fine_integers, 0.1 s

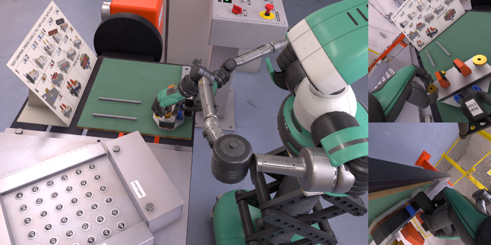R 402 -250 78, 98 15 -15, -20 90 -40, 6, tips 25 30 123, 16 56 125, 6 46 61, -10 43 56, -22 42 51. L 472 -198 91, -1 0 -100, -99 17 1, 27, tips 20 -26 124, 23 -68 126, 5 -68 124, -10 -40 58, -22 -40 53. Base. Camera 556 648 951, -12 -68 -73, -99 9 7
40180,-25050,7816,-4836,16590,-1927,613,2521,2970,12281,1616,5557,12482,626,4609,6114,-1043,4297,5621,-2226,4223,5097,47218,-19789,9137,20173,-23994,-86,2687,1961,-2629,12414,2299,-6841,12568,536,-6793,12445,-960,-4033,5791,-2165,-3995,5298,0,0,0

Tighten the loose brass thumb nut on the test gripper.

40196,-25117,7758,-4830,16730,-1862,0,2468,6845,10349,2511,1781,10098,630,4510,6242,-992,4234,5615,-2187,4237,5104,47217,-19860,9183,23466,-20897,-154,1691,1483,-3073,12413,2372,-6202,12566,632,-6388,12541,-968,-4003,6560,-2106,-3912,5984,-10,5,0
